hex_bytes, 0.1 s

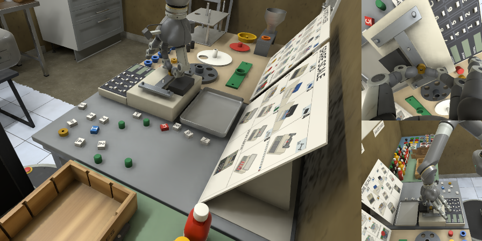R -3 377 721, -2 100 4, -51 -4 86, 16, tips 0 -21 158, 30 114 165, 0 17 160, -30 118 163. Camera 470, 4 63 78, 100 -7 0

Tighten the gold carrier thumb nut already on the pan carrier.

7F07FE7FF8057E6932FE98008008008007F48088007F3800800800800
